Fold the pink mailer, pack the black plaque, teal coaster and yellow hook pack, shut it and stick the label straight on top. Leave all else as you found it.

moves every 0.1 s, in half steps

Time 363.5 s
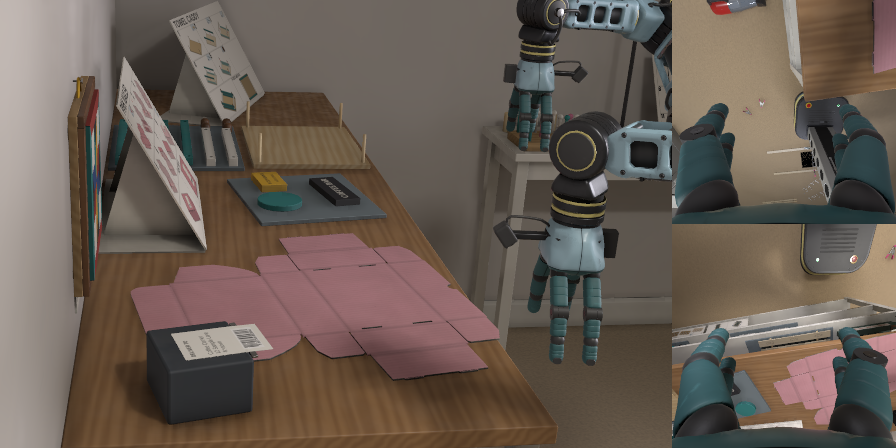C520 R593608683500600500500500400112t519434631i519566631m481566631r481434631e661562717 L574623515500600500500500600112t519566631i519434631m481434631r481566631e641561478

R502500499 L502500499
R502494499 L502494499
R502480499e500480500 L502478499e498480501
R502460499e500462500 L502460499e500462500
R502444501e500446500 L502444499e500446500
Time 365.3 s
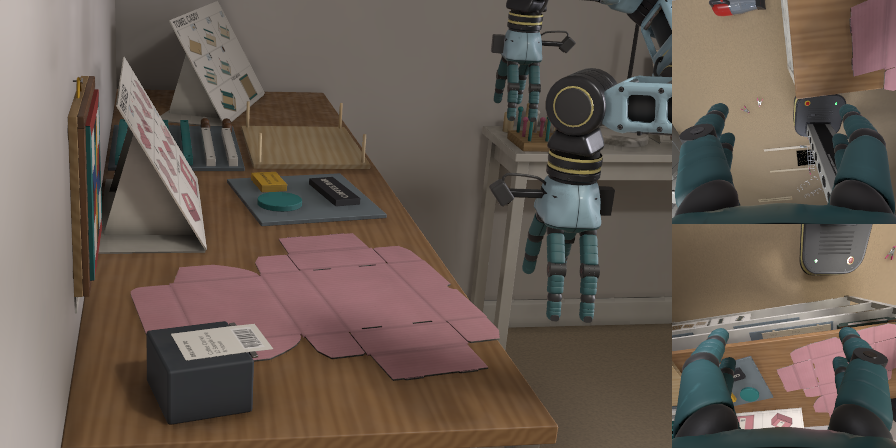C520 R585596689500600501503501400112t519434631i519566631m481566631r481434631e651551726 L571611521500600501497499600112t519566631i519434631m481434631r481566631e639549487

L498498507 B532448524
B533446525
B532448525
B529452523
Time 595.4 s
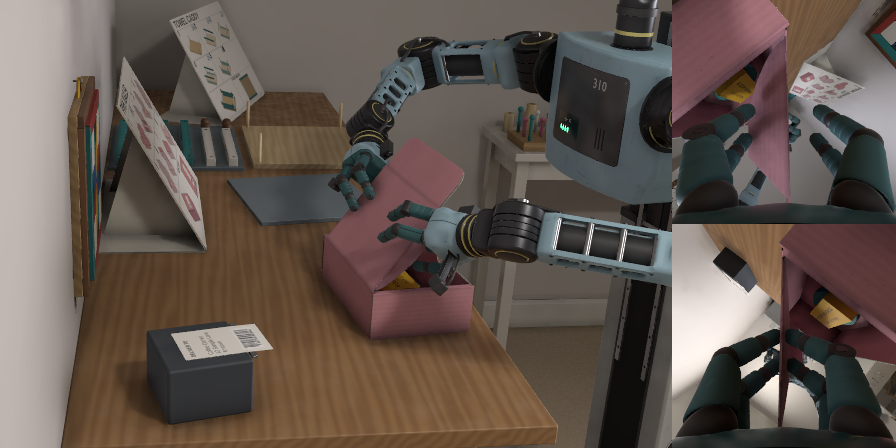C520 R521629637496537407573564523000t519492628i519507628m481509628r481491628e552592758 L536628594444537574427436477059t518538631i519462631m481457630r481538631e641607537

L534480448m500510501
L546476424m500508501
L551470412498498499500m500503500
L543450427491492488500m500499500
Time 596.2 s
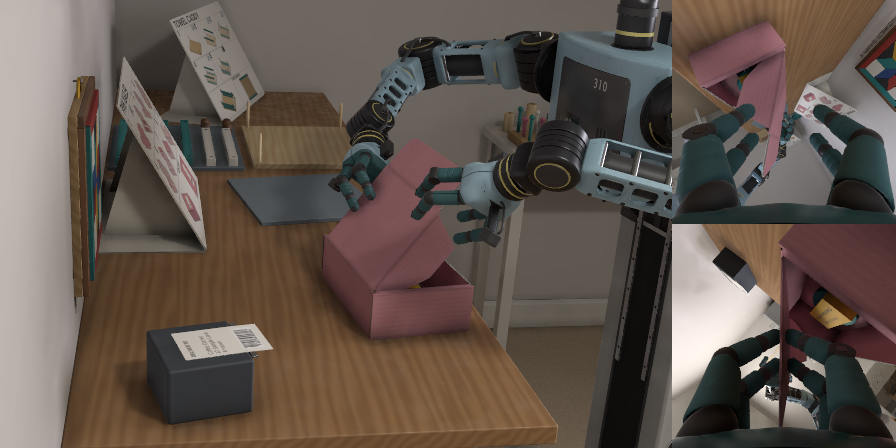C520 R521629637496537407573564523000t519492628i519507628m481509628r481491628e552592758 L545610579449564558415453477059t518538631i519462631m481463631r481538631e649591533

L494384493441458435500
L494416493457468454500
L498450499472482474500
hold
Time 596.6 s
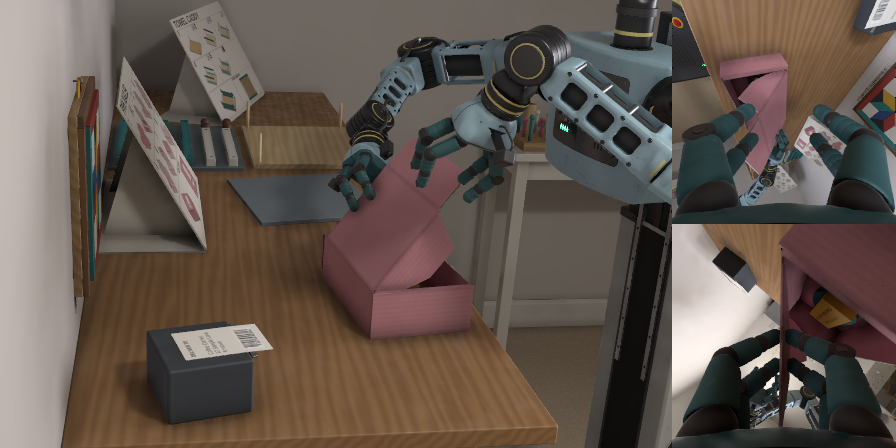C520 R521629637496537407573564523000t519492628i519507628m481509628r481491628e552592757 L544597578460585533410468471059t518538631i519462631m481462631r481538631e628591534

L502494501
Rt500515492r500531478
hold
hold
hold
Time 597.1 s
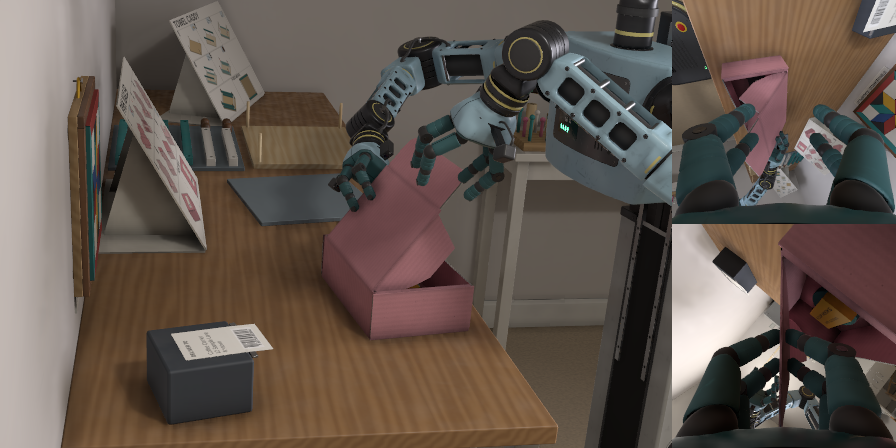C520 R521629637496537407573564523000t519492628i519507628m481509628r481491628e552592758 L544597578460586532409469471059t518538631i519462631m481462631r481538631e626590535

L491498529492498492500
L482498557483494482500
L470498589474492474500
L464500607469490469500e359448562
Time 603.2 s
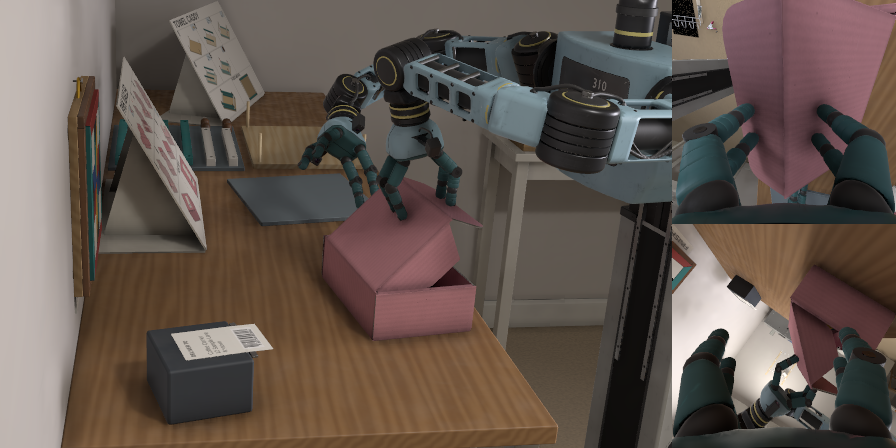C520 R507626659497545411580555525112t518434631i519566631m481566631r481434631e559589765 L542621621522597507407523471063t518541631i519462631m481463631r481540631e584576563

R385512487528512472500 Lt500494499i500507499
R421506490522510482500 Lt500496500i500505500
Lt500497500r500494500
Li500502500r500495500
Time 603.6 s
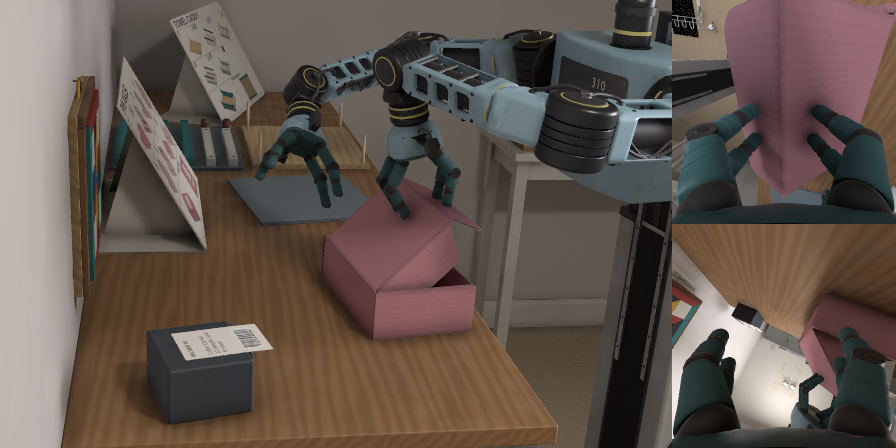C520 R492628658500556417587541527112t518434631i519566631m481566631r481434631e550589755 L542621621522597507407523471054t518536631i519466631m481467631r481535631e584575563

Li500501500m500501500r500497500
Lt500501500
R501500498500500500500 Lt500499500m500501500r500497500
hold
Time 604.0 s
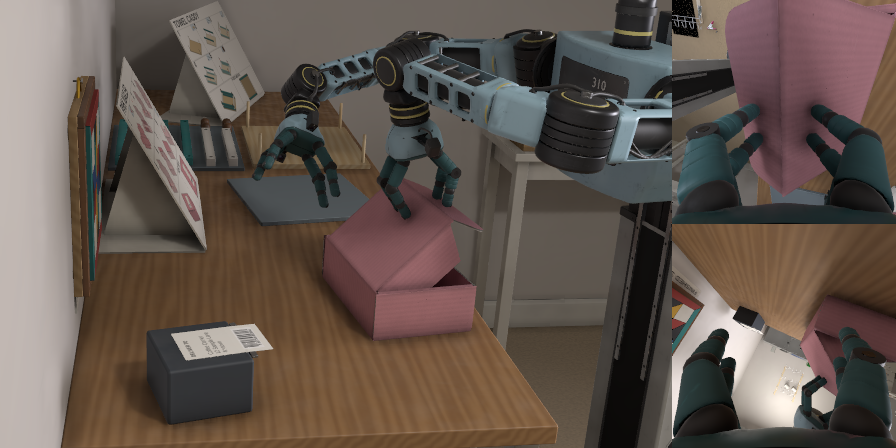C520 R492628658499556417587541527112t518434631i519566631m481566631r481434631e549589755 L542621621522597507407523471053t518536631i519467631m481468631r481534631e584575563

Lt500499500
R502498499
R499500496502500499500
R486514477507500496500 L504498499498498507500m500500501r500498500
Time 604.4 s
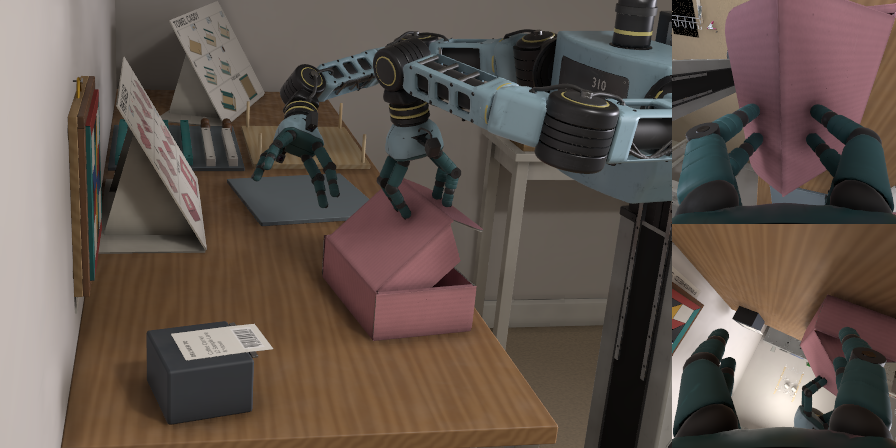C520 R491628658499557418587540527112t518434631i519566631m481566631r481434631e549589754 L542621621522597507407523471052t518535631i519467631m481468631r481534631e584575563

R471532452512502491500 L506494498497496511500i500499500m500499500r500499500
R456548427519502487500 L506492498494496518500t500499500m500498500r500500501
R449560410523502484500 L506492498494496522500
R457564402522502482500 L509492502491496527500
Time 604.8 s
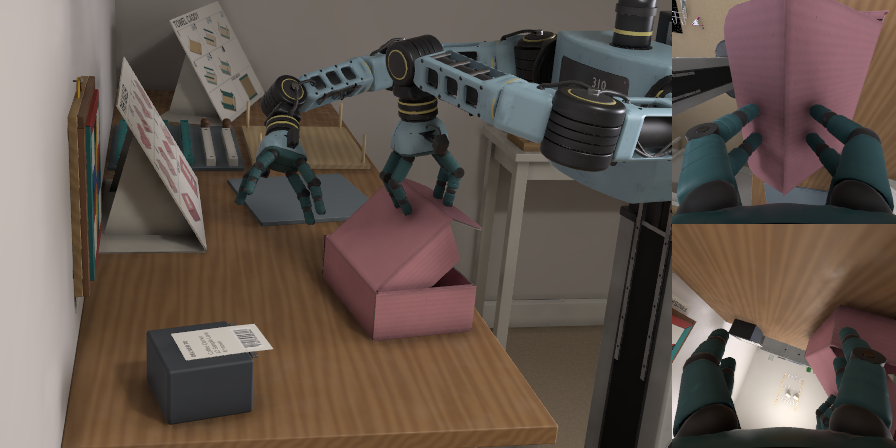C520 R484636647504564423590531530112t518434631i519566631m481566631r481434631e542591742 L542620621512599504406513469052t518534631i519466631m481466631r481534631e585574561

R473564398520502482500 L513492503490498532500
R501564388515502486500 L518492504489498536500m500499500r500500499
R525564375511502489500 L520494507489500538500
R542558369506502492500 L522494506489500536500
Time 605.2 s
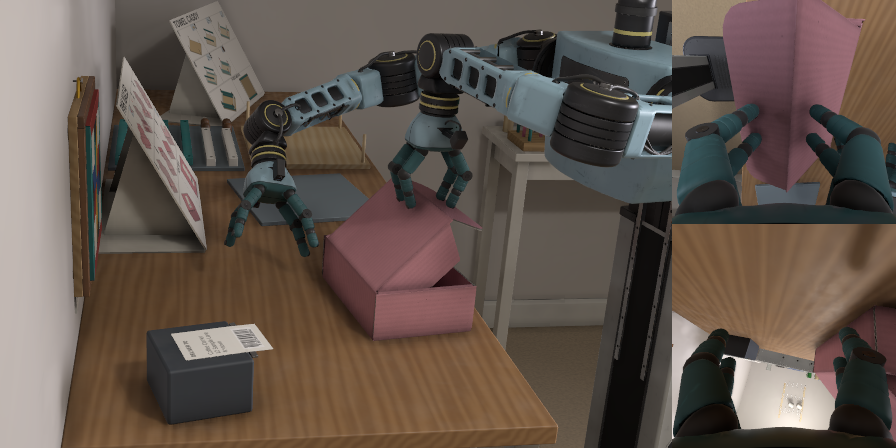C520 R484646630510569428592520532112t518434631i519566631m481566631r481434631e536594721 L544619621493600498406493468052t518534631i519466631m481466631r481534631e588572558

R548548369504502493500 L522496506488500534500
R548532386 L520496505491500527500
R543518406 L516498504494500522500
R539510430 L509498504495500514500
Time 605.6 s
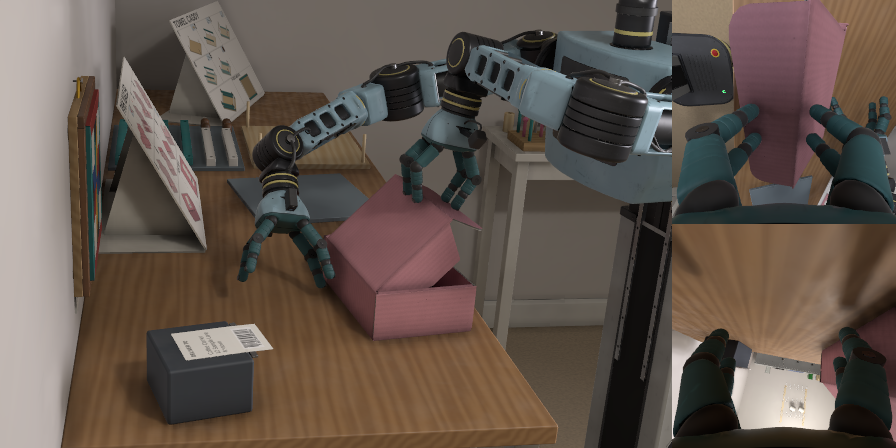C520 R491651612512570429593517532112t518434631i519566631m481566631r481434631e536597707 L546618622478597493408477468052t518534631i519466631m481466631r481534631e590569556

R536504449
R535500468
R533498483 Li500499501
R525498493
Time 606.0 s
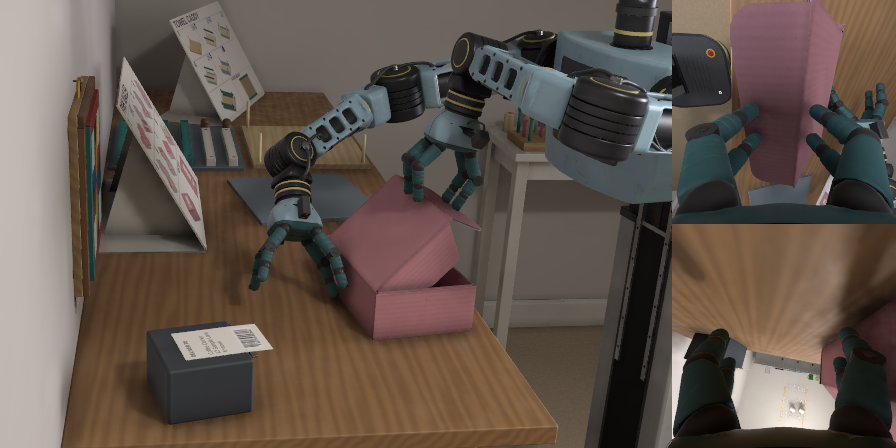C520 R496652607511570429593517532112t518434631i519566631m481566631r481434631e537597704 L547618622476597492408475468052t518534631i519466631m481466631r481534631e590569556

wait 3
Li500500499
hold
Rm500502500
hold
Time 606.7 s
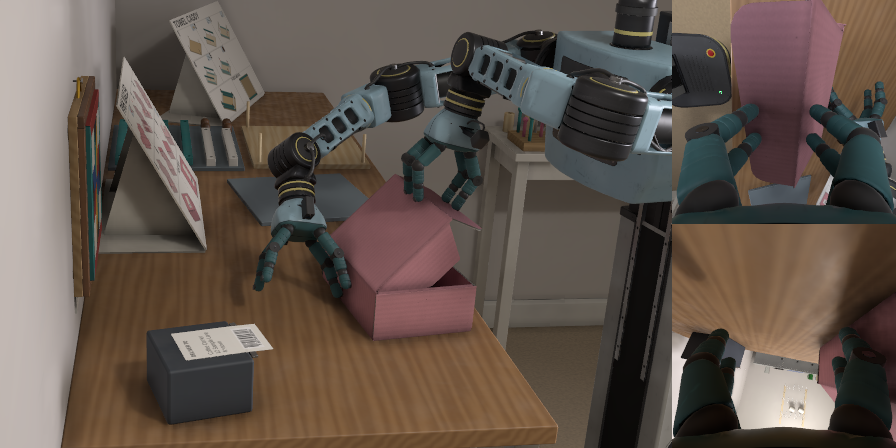C520 R497652607511570429593517532112t518434631i519566631m481565632r481434631e536597705 L546618622476597492408475469052t518534631i519466631m481466631r481534631e590569556

R504498501
hold
Rm500503499 Lm500500501
hold
hold
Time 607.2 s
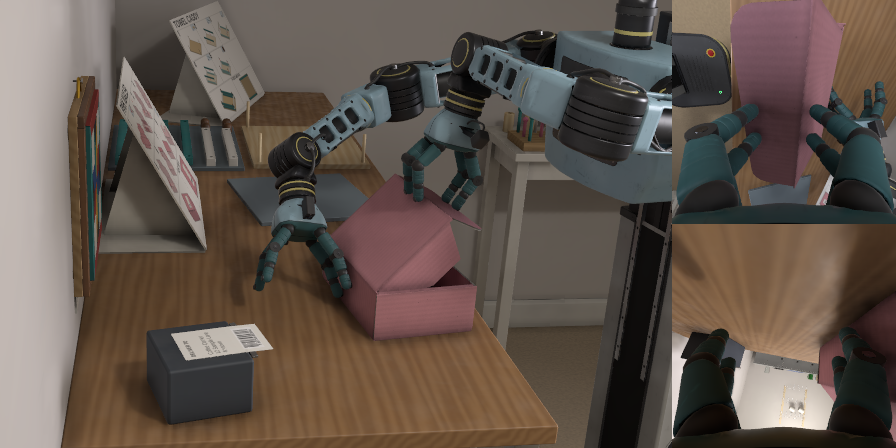C520 R497652607511570429593517532112t518434631i519566631m481565632r481434631e536596705 L546618622476597492408475468052t518534631i519466631m481466631r481534631e590569556

Rm500503498 L502510501499500504500
L504522501496502509500
Rm500504498 L504532501495502514500
L504538501494502516500m500500499
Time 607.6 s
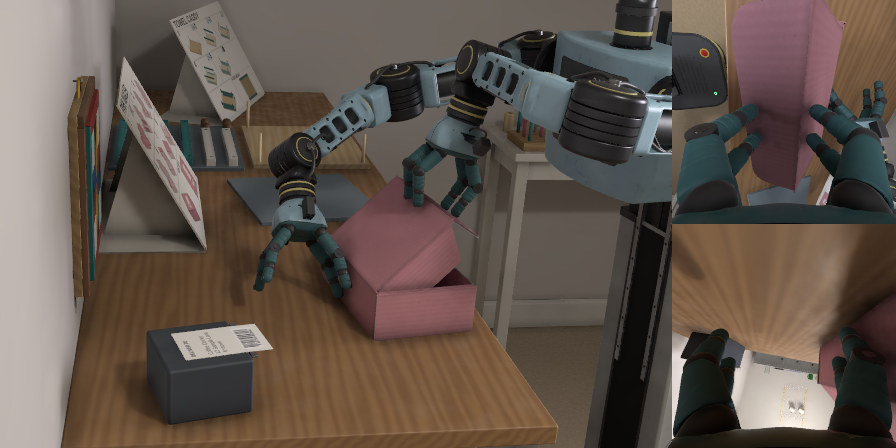C520 R497652607511570429593517532112t518434631i519566631m481565631r481434631e536596705 L547621622472596491409470470052t518534631i519466631m481466632r481534631e590570556

Rm500504498 L502540499494500518500
L500540500494500518500
Rm500504498 L498538499494500516500
Rm500505498 L493534498495502514500
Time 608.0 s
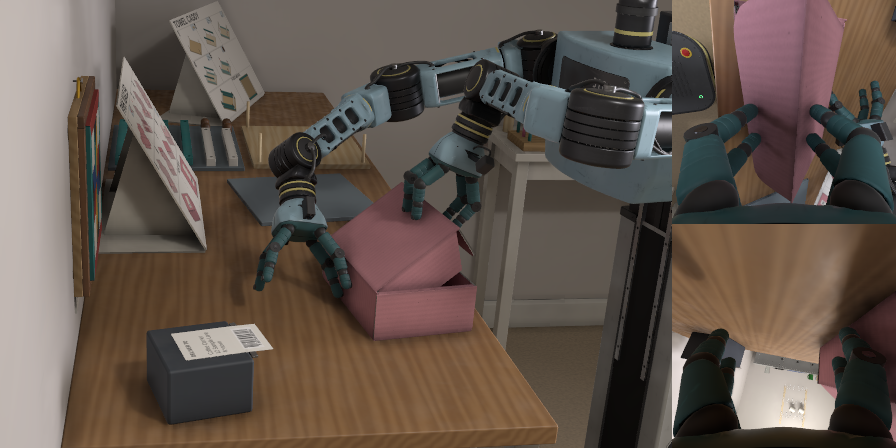C520 R497652607511570429593517532112t518434631i519566631m481565631r481434631e536596705 L546628622463592488412461471053t518534631i519465631m481465631r481534631e590572556

L488528495498500507500i500501500
L482522494500500500500i500501501
Rm500506498 L480516493501500496500i500502501
L482514494m500502501
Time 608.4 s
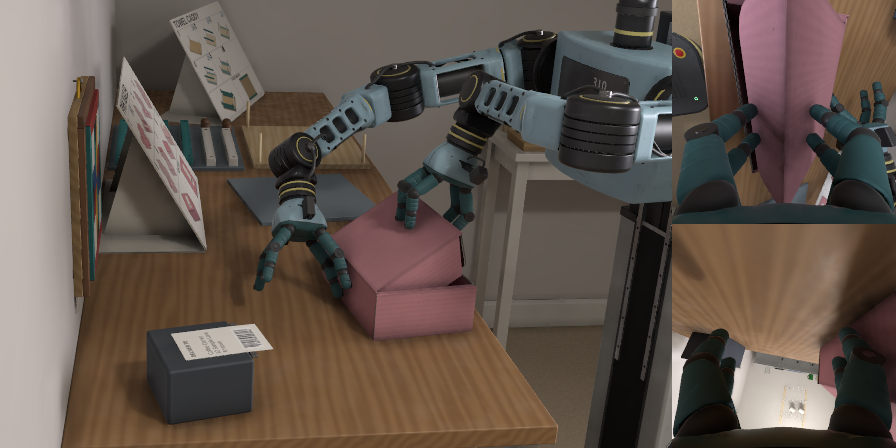C520 R497652607511570429593517532112t518434631i519566631m481565631r481434631e536596705 L543631621463592488412461471053t518534631i519465631m481465631r481534631e589574556

L489518497
L496522499499500504500
Rm500506497 L502524499498500507500i500503500m500503500
Rm500507497 L504526501498500509500i500504500m500504500
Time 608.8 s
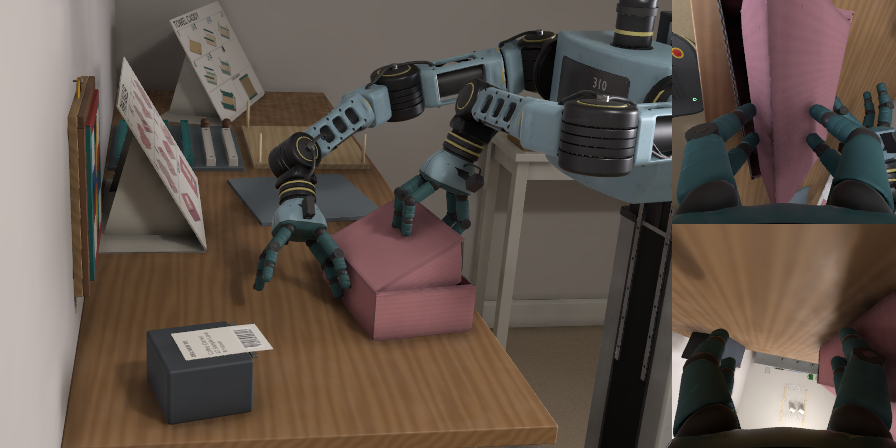C520 R497652607511570429593517532112t518434631i519566631m481564632r481434631e536596705 L543634621462592487413460471054t518534631i519464631m481464631r481534631e589575556

L506522500499500504500
L507520502500500500500i500505500m500505500
Rm500509496 L509516502502500493500e500504500
L509514504504500484500i500505500r500499501e499504498
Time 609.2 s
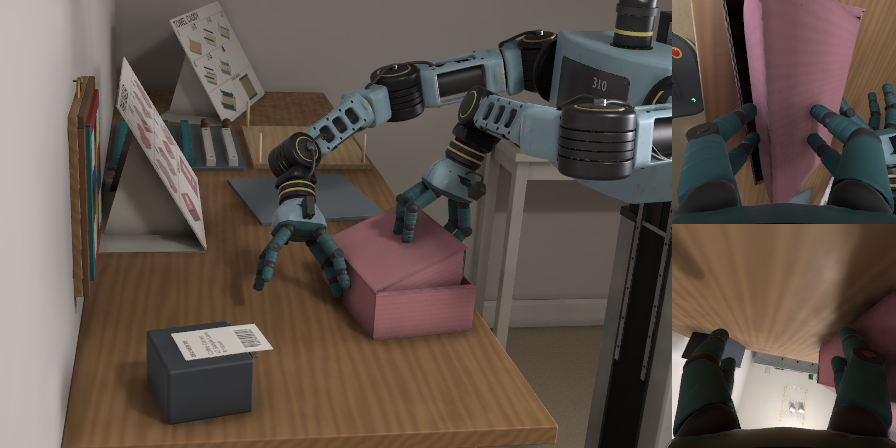C520 R497652607511570429593517532112t518434631i519566631m481564632r481434631e536597705 L544637621463592488413461471054t518535631i519464632m481465632r481535630e589577556

Rm500509496 L509512502509500473500i500504499e501504498
Rm500510496 L507510502513500463500t500495500i500508499m500507499r500492500
L504508501515500457500t500493500i500509499m500509499r500490499
Rm500510496 L502506501516500452500i500509499
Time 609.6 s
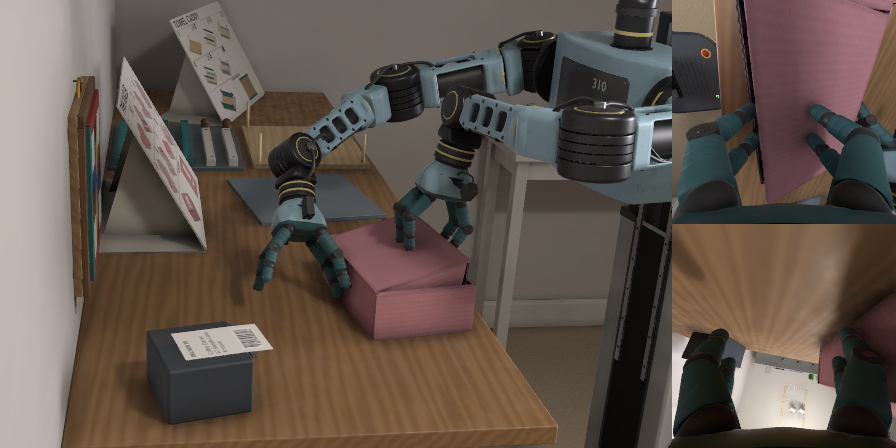C520 R497652607511570429593517531112t518434631i519566631m481565632r481434631e536597705 L545638621480598493407479469052t518534631i519465631m481465631r481534631e589577556

Rm500510495 L502510501516500452500i500509499m500510499r500491499
L504514501515500457500m500510498
L502518501513500463500t500496500i500507499m500507499r500494500
L502518501511500470500t500497500i500506499m500506499r500496500
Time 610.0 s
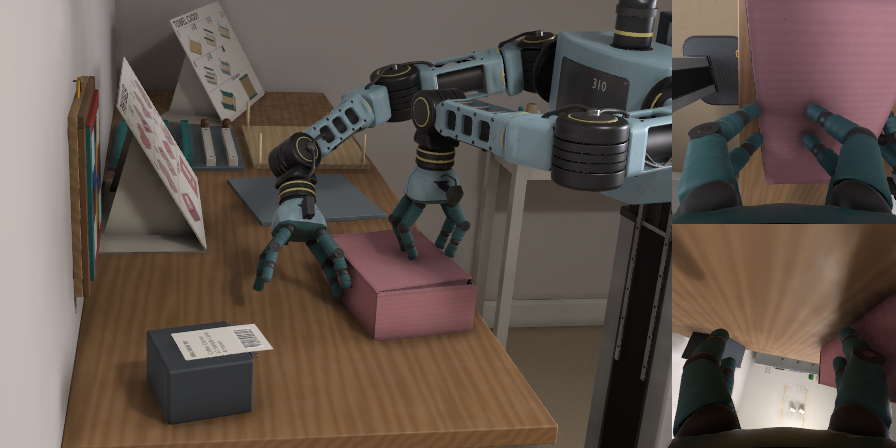C520 R497652607511570429593517532112t518434631i519566631m481568630r481434631e536597705 L545640621502600501405502469045t518530631i519469631m481470631r481529631e588580558

Lt500501500i500502499m500501500r500501500
Lt500502500m500499500
Rm500504498 Lt500505500i500495500m500495500r500505500
Rm500503499 Lt500505500
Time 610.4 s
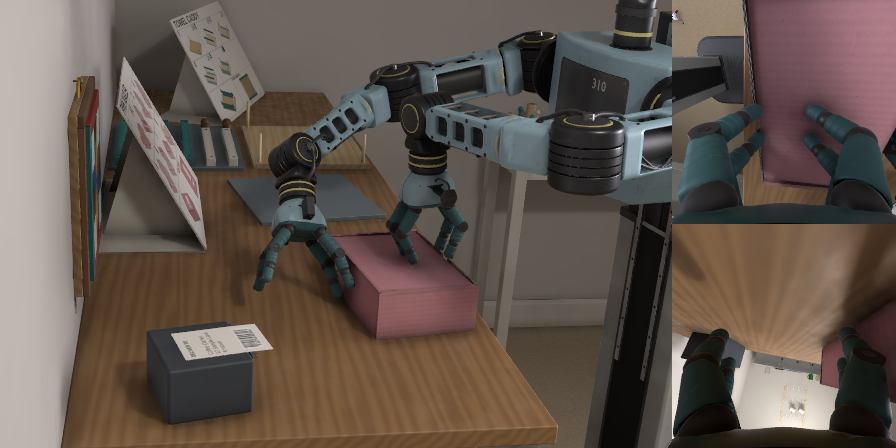C520 R497652607511570429593517532112t518434631i519566631m481570629r481434631e536597705 L546641622508600503405508469047t518531631i519468631m481469631r481531631e587582559

Rm500502499 Lt500506500
Lt500505501
Rm500501500 Lr500502501
Rm500501500
R499496504m500500499 L502498499
R486486526m500499500 L501486498
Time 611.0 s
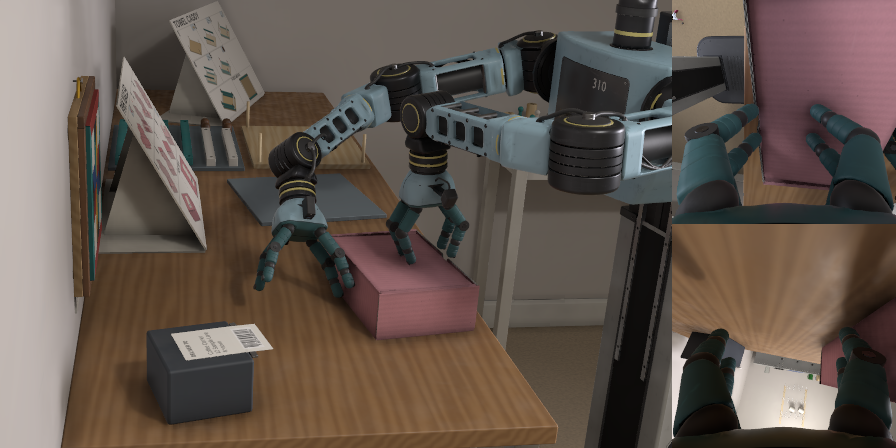C520 R497652607511570429593517532112t518434631i519566631m481569630r481434631e536597705 L546641622508600503405508469053t518535631i519466631m481466631r481534631e587582559

R471474553e493482529 L503472495t500501500
R459460579m500497502 L503460495t500499500
R457452594t500506500i500494500m500491502r500506500 L504454491t500495500i500506501m500506501r500494500
R463442603503500505500t500512500i500488500m500485501r500512500 L501460479499500502500t500488500i500512501m500512501r500488500
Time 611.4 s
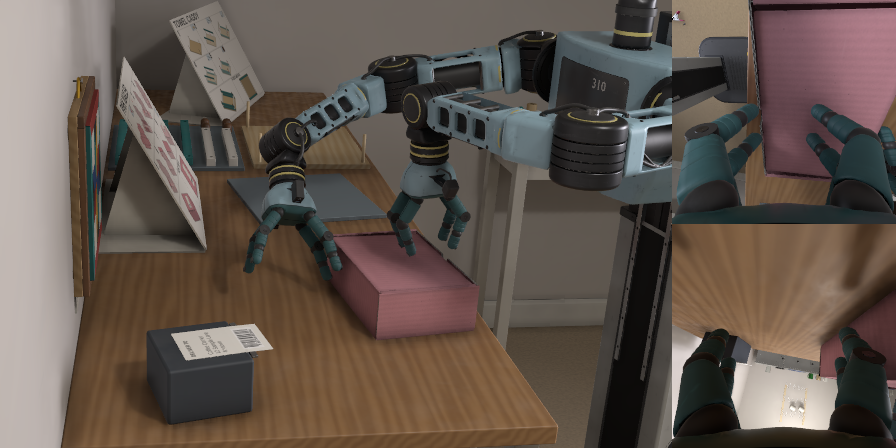C520 R491647617511570429593518532112t518435631i519565632m481567631r481435632e535593712 L546636621508600503405508469053t518535631i519466631m481467631r481534631e588580558

R472434607507498511500 L494464460496500507500t500488499i500512500m500512500r500488499
R486424611513496517500t500511499i500490499m500489499r500510499 L483470430494500516500t500488500i500507500m500506500r500493500
R497416613519494524500t500511499i500490499m500489499r500510499 L472474404492500525500t500494500i500506500m500506500r500494500
R507414612523494531500t500511500i500490500m500488500r500511500 L461478378490500532500t500499500i500502500m500502500r500499500
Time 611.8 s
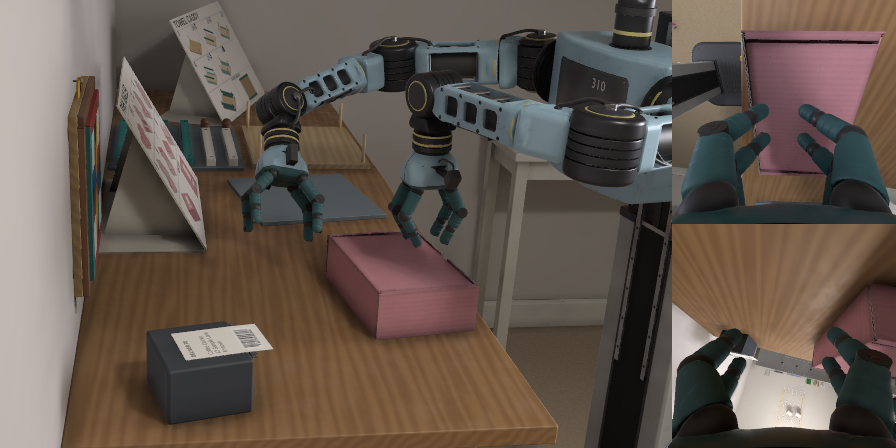C520 R487636634506574433591523534085t518450631i519552631m481551631r481448631e536586727 L543631612501600501405501468028t518522631i519477631m481477631r481523631e592577553

R515418604528492534500t500512500i500489500m500487500r500512500 L451478362487500539500t500495498i500511497m500511497r500489497
R525434586528490534500t500506500i500490500m500494500r500510500 L442482352484500541500t500499500i500501500m500502500r500498500
R532450566529486532500t500510500i500491500m500490500r500509500 L435484348483500546500
R539470546529476530500t500512500i500489500m500488500r500512500 L431490355483500546500t500501501i500497501m500497501
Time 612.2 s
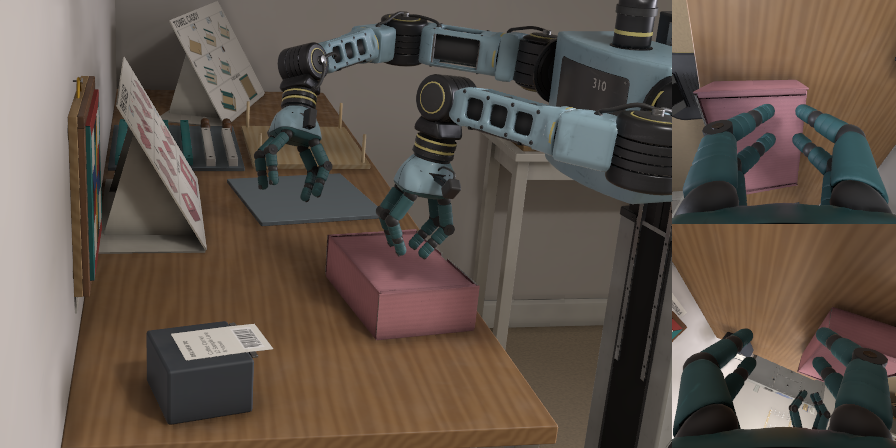C520 R490625649494582444584534541063t518461631i519540631m481541631r481460631e540577740 L534628590480598494407479469022t518520631i519482631m481482631r481518631e604576543

R545486529530464527500t500512500i500488500m500488500r500512500 L427492366483500544500
R553496519530446527500t500512500i500488500m500488500r500512500 L423498382485500543500e536508480
R558502516532432527500t500505500i500488500m500488500r500512500 L416502392484498541500e522510488
R562506515532416527500t500505500i500494500m500495500r500506500 L407508400483494544500e505514497
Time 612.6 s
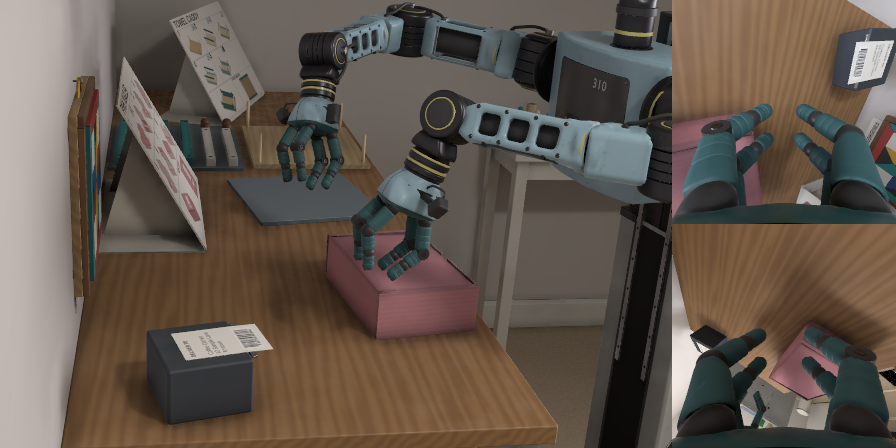C520 R497624653493589456565538565036t518475631i519528631m481527631r481473631e542573743 L521628570459590487415456472024t518520631i519480631m481480631r481520631e611578539

R562508515531406523500t500504500i500494500m500495500r500506500 L400514404483492544500e490522503
R561508513530402519500t500504499i500495498m500496499r500505498 L398516411483490544500e480522510
R557506512524404514500t500510497i500484495m500485495r500516495 L402518418484490541500
R550506509521412509500t500503500i500494499m500495499r500505499 L413516428485490537500
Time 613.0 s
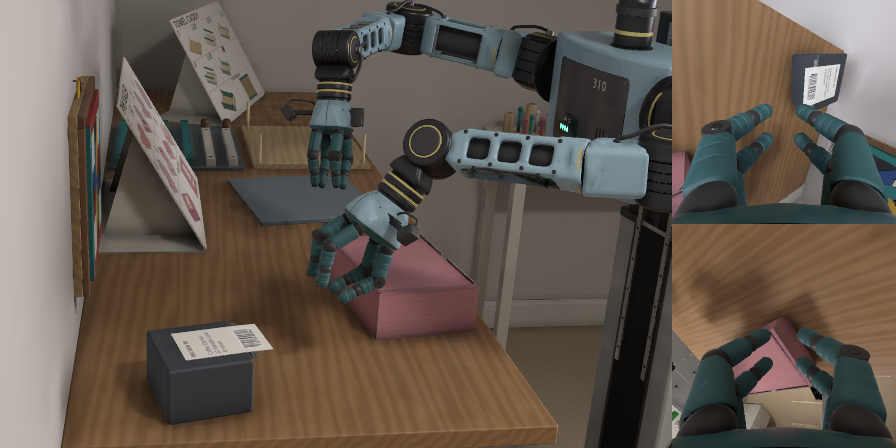C520 R507625655501595469520530593023t518480630i519520630m481520630r481481630e541572741 L505630555441577477428437472024t518520631i519480631m481480631r481520631e609580540

R542504510516426506500t500507498i500488497m500489497r500511497 L427514443488492532500
R529502507511450503500t500496502i500506503m500506503r500493503 L453510463492494523500
Ri500507502m500506502r500493502 L475504482
R509500502502490499500
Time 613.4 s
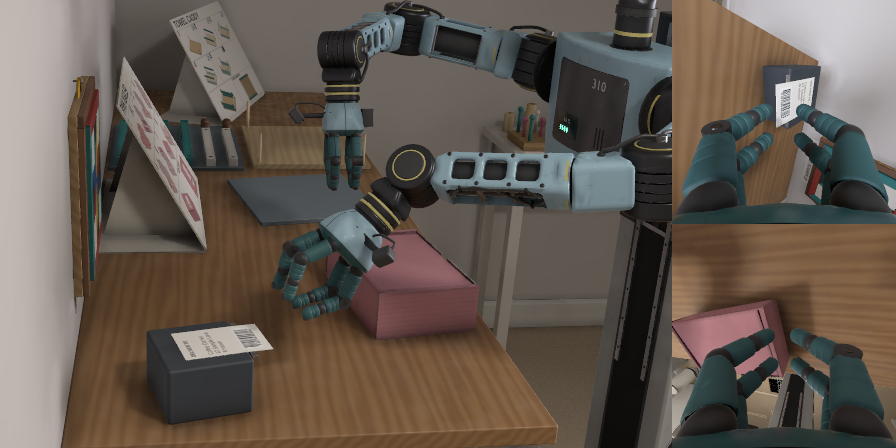C520 R512626657507597477488523596019t518481631i519516630m481517630r481483630e540572739 L495631547432568471438426473024t518520631i519480631m481480631r481520631e606584542

hold
hold
hold
hold
hold
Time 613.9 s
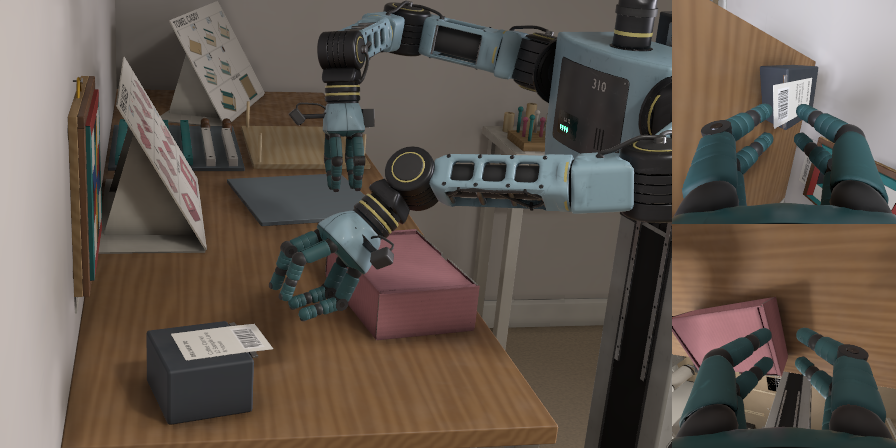C520 R512626657508597477487523596025t518480631i519521631m481521631r481479631e540572739 L495631547432567471439425473024t518520631i519480631m481480631r481520631e606584542

L501532502492500517500t500499500i500501500m500501500r500499500
L497562503486502533500
L483576498484502535500
L467564492489504530500
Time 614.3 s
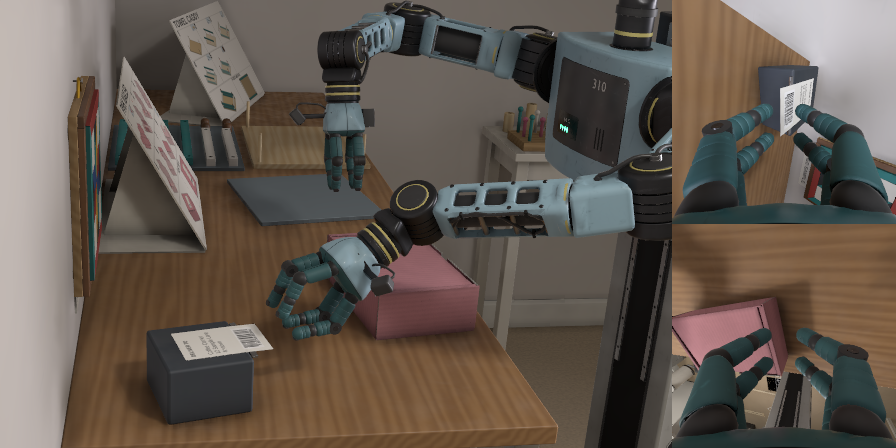C520 R512626657508597477487523596025t518480631i519521631m481521631r481479631e540572739 L493639547423555467450416479022t518519631i519481631m481481631r481519631e607589542

L460542488
L460524488
R501498502 L470512489
L477506492t500495500i500505500m500505500r500495500
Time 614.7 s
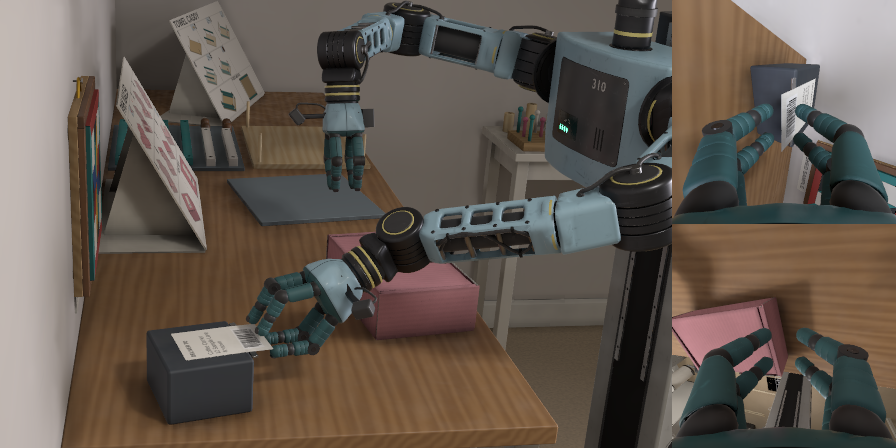C520 R512626657508597477487523596025t518480631i519521631m481521631r481479631e540572739 L487644545420550467454414480022t518519631i519481631m481481631r481519631e603594545

hold
Lt500495500i500505500m500505500r500494500
Lt500495500i500505500m500505500r500494500
Lt500495500i500505500m500505500r500494500
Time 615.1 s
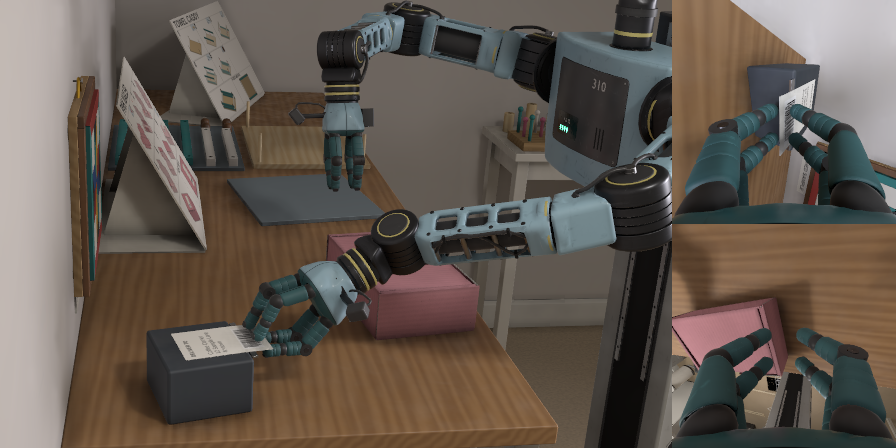C520 R512626657508597477487523596025t518480631i519521631m481521631r481479631e540572739 L485644544420550467454413480010t518513631i519487631m481487631r481512631e602594546

Lt500495500i500505500m500505500r500494500
Lt500495500i500505500m500505500r500494500
Lt500495500i500505500m500505500r500494500
Lt500495500i500505500m500505500
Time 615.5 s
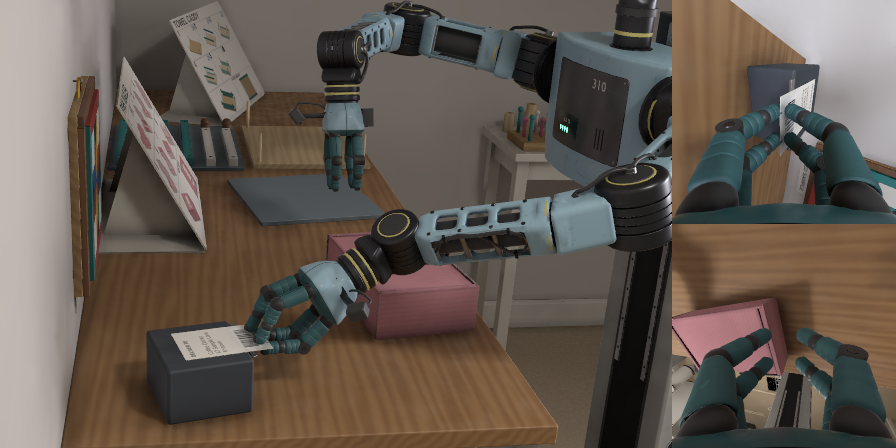C520 R512626657508597477487524596025t518480631i519521631m481521631r481479631e540572739 L485644544420550467454413480000t518508632i519491632m481491632r481507632e602594546

Lt500498499i500504498m500504498r500496498
Lt500494496i500510495m500510495r500490494
Lt500491495i500515492m500515492r500484491
Lt500490495i500515492m500516492r500483491
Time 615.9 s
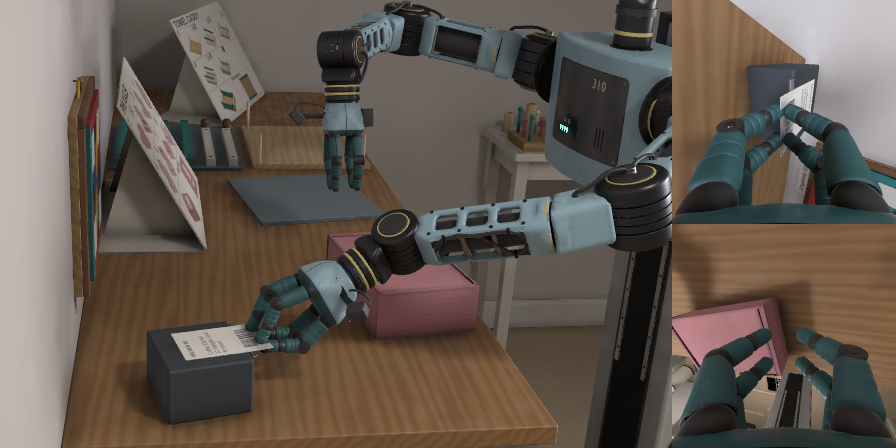C520 R512626657508597477487523596025t518480631i519521631m481521631r481479631e540572739 L485644544420550467454413481000t518507630i519493631m481493631r481506631e601594546

Lm500514493
hold
L502498501
L507484502
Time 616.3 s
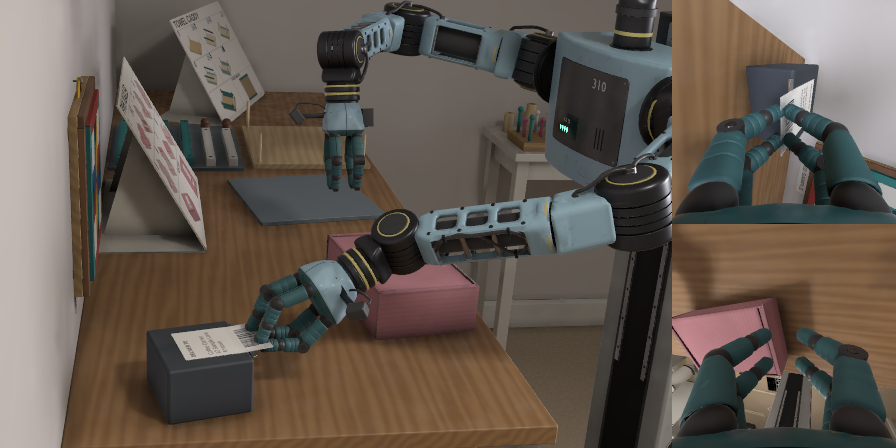C520 R512626657508597477487524596025t518480631i519521631m481521631r481479631e540572739 L485644544420550467454413481000t518506630i519493630m481493631r481506631e601594546

L509468504e502478493
L512444505501500496500
L516424506502500493500
L518412506505500488500
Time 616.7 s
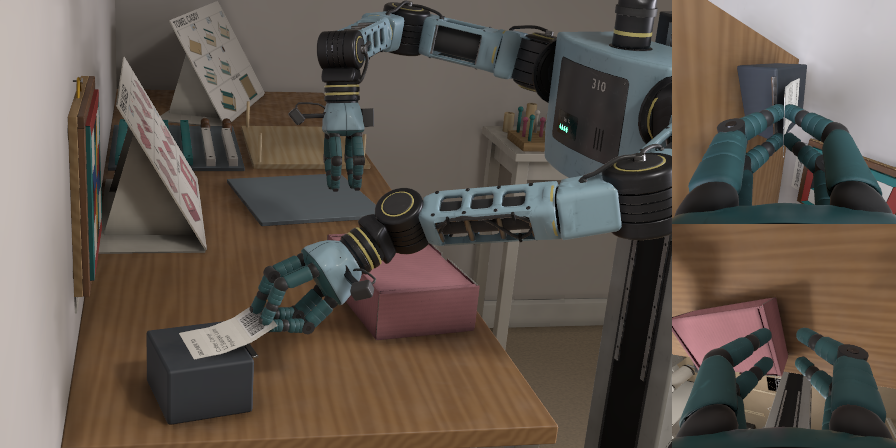C520 R512626657507597477487524596025t518480631i519521631m481521631r481479631e540572739 L487635545421551467453414480000t518506630i519495630m481494630r481505631e603590545

L517414510507500486500
L524426521506500484500
L535436540505502486500
L551446569505504488500
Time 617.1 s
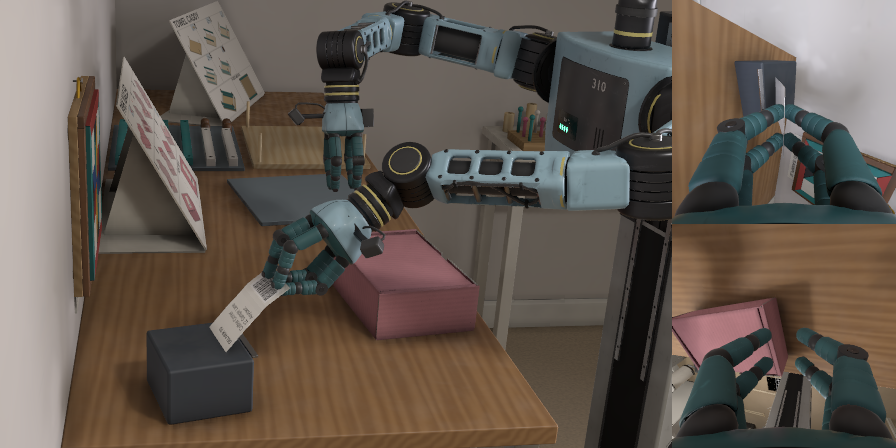C520 R512626657508597477487523596025t518480631i519521631m481521631r481479631e540572739 L491624548425558469446419478000t518506630i519495630m481494630r481505631e605583543

Re499500498 L567452596503506489500i500512495e518470489
L578458622504508491500e513472493
L586464637504508491500
L589474642502508493500
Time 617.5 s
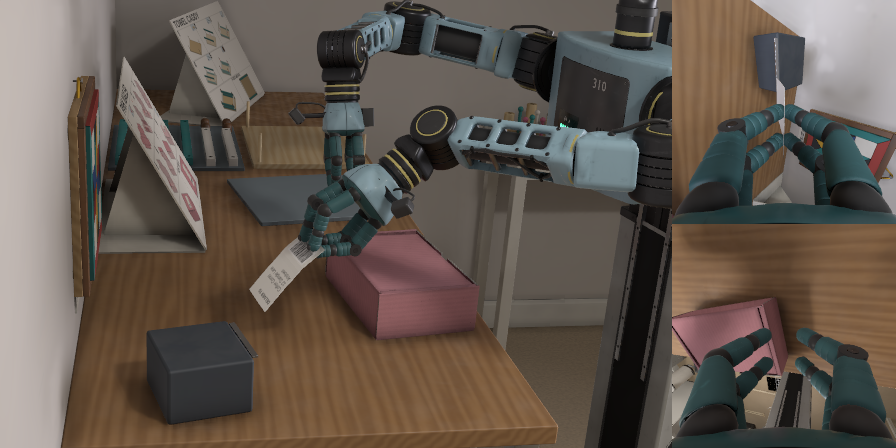C520 R512626657508597477487524596025t518480631i519521631m481521631r481479631e540572739 L503618567427562473442422478000t518506630i519494630m481494630r481505631e608579541

L591482641
L591490639501504496500
L592496637e463492524
L595504638501502498500e456492528
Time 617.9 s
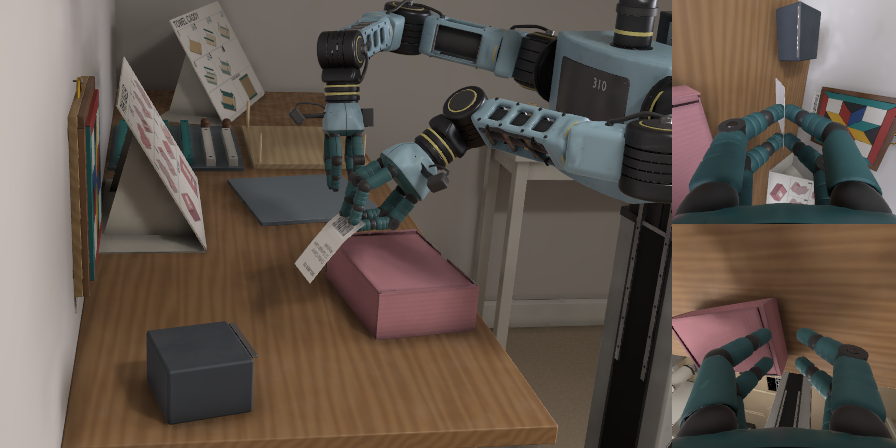C520 R512626657508597477487523596025t518480631i519521631m481521631r481479631e540572739 L517617589427564475440423479000t518506630i519494630m481494630r481505631e605578542

L599506639
L598508637500502500500
L595510632
L583510617
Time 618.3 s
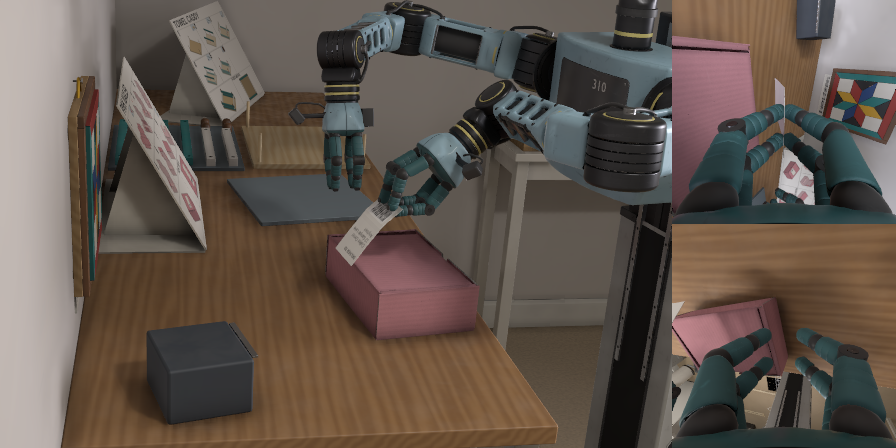C520 R512626657508597477487523596025t518480631i519521631m481521631r481479631e540572739 L531618610427564476440423480000t518506630i519494630m481494630r481505631e596577549

L569508598e438492562
L548504564e457488549
Le478484527
L514500513
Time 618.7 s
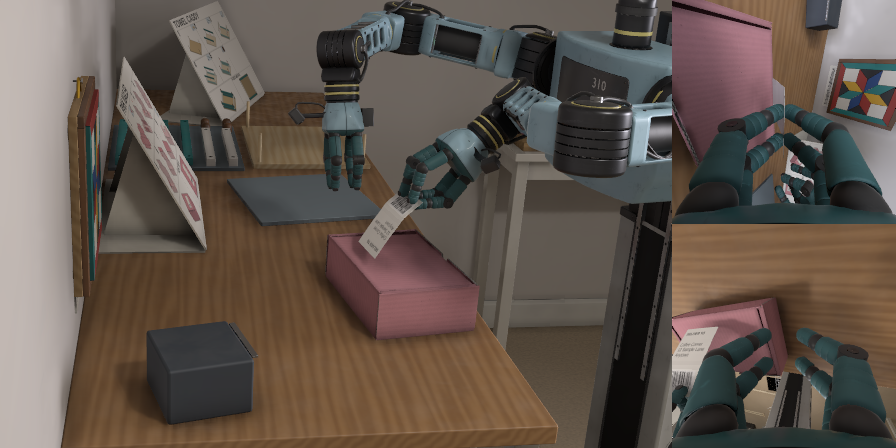C520 R512626657508597477487524596025t518480631i519521631m481521631r481479631e540572739 L538619620427564475440423480000t518506630i519494630m481494630r481505631e588576558

hold
hold
hold
R509500473503494503500 L507512502
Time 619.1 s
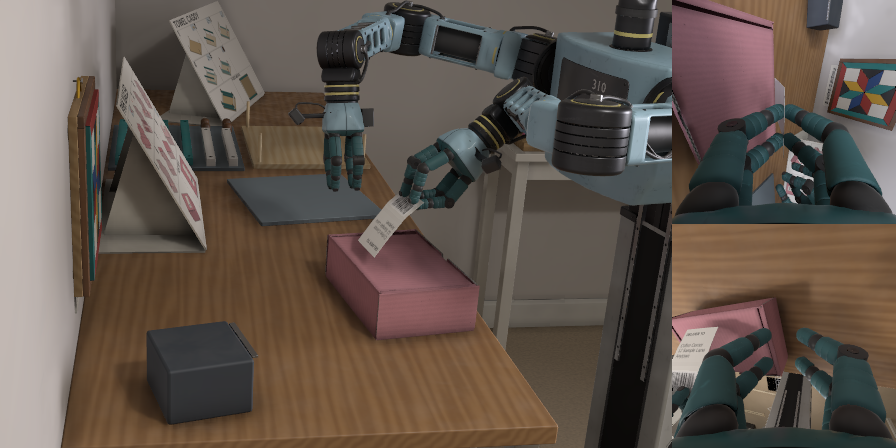C520 R512626657508597477487524596025t518480631i519521631m481521631r481479631e540572739 L539619620427564476439423480000t518506630i519494630m481494630r481505631e588576558

R516500444508486506500e480486441 L511526503
R524500411513480509500e473480408 L516538504e495508505
R528500393515476510500e474478387 L519544503e494498508
R532502388515478510500 L519546503e492502510
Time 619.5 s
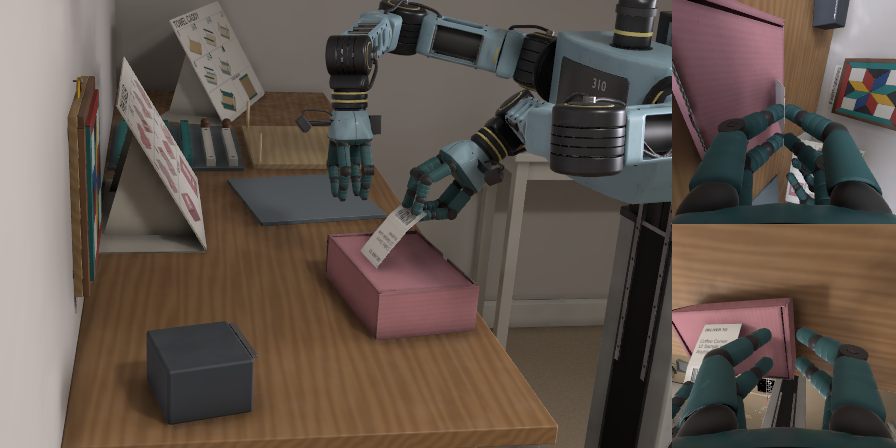C520 R515626644506599485476516596025t518479631i519521631m481521631r481479631e537570727 L541625621427564476439423480000t518506630i519494630m481494630r481505631e587577559

R533502392515482509500 L520546505e492506508
R535506400514488507500 L518542506e493514506
R538510407514494507500 L518542506e492504508
R541518415512498507500 L518544506e489494513
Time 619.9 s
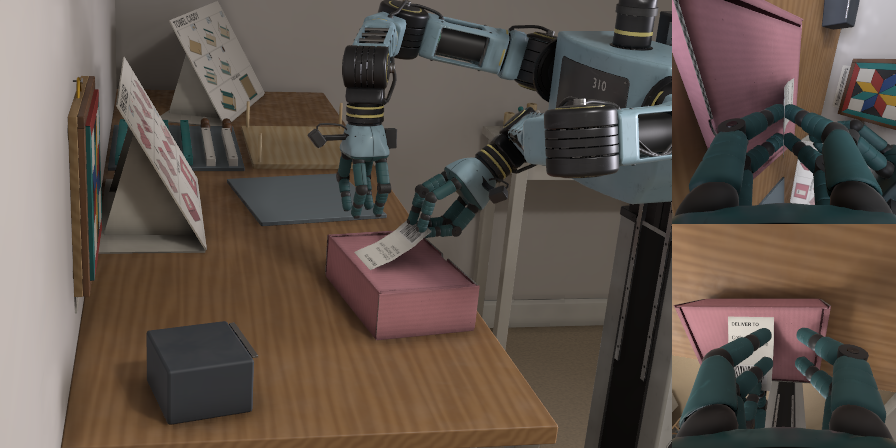C520 R520627628503600493469507595025t518479631i519521631m481521631r481479631e535568709 L543632621427564476440423480000t518506630i519494630m481494630r481505631e585578561

R544524422512498507500 L518544506
R542526433510500506500 L516540506
R537524445509500504500 L514536505
R526516464 L509524504
